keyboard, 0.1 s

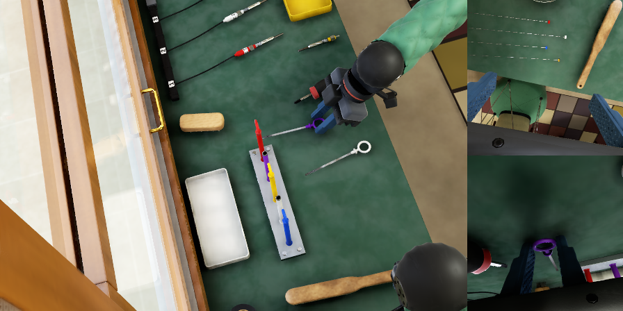R 15 1295 718, -57 82 -10, 17 0 -99, 27. L 128 1008 225, 0 100 0, -24 0 97, 110. Camera 1311, -12 89 45, 99 13 0

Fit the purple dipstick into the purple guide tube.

R> r1 x27
